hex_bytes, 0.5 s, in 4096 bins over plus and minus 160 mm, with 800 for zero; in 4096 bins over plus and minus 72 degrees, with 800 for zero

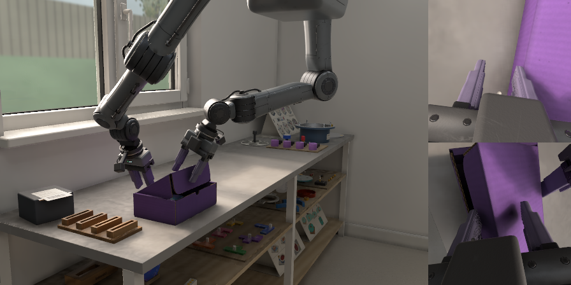R -87 301 1225, -46 89 -3, -79 -39 47, 57. L -218 356 1288, 20 91 36, 87 0 -50, 40. Base. Camera 430, 0 17 99, 100 0 0

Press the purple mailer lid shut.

7CF75A8BA7D47FA7F331B800800800800800800923800800800
